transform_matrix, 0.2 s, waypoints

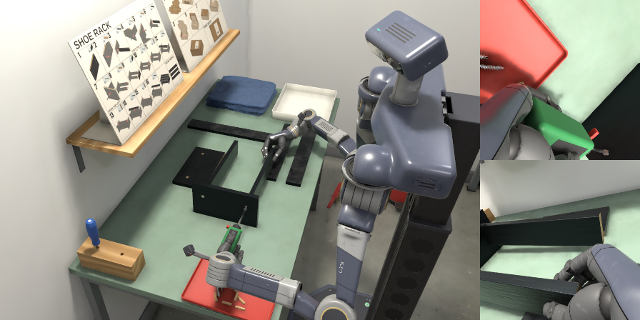R 426 -305 56, 1 83 -55, 100 2 5, 9, tips 19 34 124, 22 58 125, 2 57 125, -13 56 122, -27 56 108. L 426 181 95, -2 -100 -5, -25 -4 97, 35, tips 18 -23 124, 21 -74 125, 5 -73 125, -12 -67 122, -28 -68 109. Base. Camera 138 1000 1093, 24 -75 -62, -95 -31 0
right matrix: -0.053 0.999 0.006 0.426 0.553 0.024 0.833 -0.305 0.831 0.048 -0.554 0.056; gripper: 0.009; thumb: 0.019 0.034 0.124; index: 0.022 0.058 0.125; middle: 0.002 0.057 0.125; ring: -0.013 0.056 0.122; little: -0.027 0.056 0.108
left matrix: 0.969 -0.246 -0.019 0.426 -0.030 -0.041 -0.999 0.181 0.245 0.968 -0.047 0.095; gripper: 0.035; thumb: 0.018 -0.023 0.124; index: 0.021 -0.074 0.125; middle: 0.005 -0.073 0.125; ring: -0.012 -0.067 0.122; little: -0.028 -0.068 0.109
base: 0.000 0.000 0.000

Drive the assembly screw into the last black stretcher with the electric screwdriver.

right matrix: -0.017 1.000 -0.018 0.427 0.550 0.024 0.835 -0.300 0.835 0.005 -0.550 0.047; gripper: 0.000; thumb: 0.023 0.082 0.093; index: 0.019 0.032 0.112; middle: 0.005 0.043 0.117; ring: -0.011 0.047 0.119
left matrix: 0.964 -0.265 -0.029 0.425 -0.040 -0.037 -0.999 0.170 0.264 0.963 -0.047 0.096; gripper: 0.020; thumb: 0.014 -0.069 0.102; index: 0.020 -0.041 0.113; middle: 0.005 -0.055 0.118
